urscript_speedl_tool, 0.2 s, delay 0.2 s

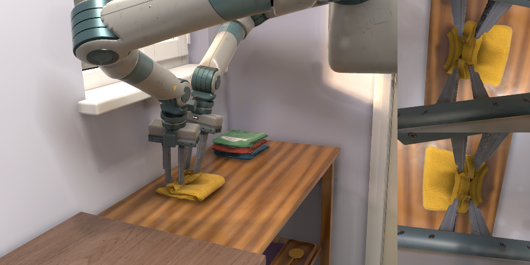R -44 454 1249, -20 98 -4, -85 -16 50, 26. L -91 455 1165, -7 98 20, 97 11 -22, 26. Base. Camera 1285, -1 27 96, 100 5 0

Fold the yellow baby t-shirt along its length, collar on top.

speedl(in_tool([-0.001, -0.018, -0.011, 0.00, 0.00, 0.00]), a=5) # right
rq_move(164) # right
speedl(in_tool([0.002, 0.017, -0.010, -0.01, 0.00, 0.01]), a=5) # left
rq_move(163) # left
set_base([0.000, 0.000, 0.00])
